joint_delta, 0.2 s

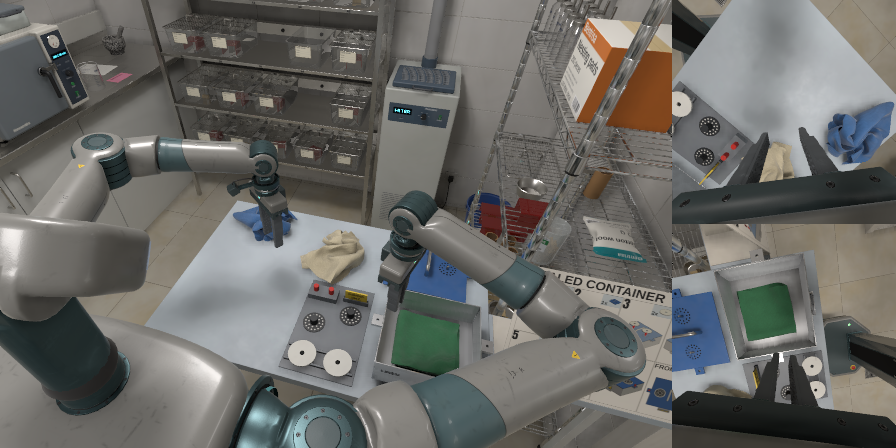R joints 82 57 -73 126 93 -101 -3, 482 -289 207, 0 0 -100, -95 32 0, 18. L joints 95 23 -99 88 94 -82 26, 651 84 151, 0 0 -100, 63 78 0, 55. Torso joints 763. Base. Camera -52 -285 912, 71 19 -68, 27 -96 2

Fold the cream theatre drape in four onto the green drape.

R500501501501501500500500 L468442494395489516556500 B500500500
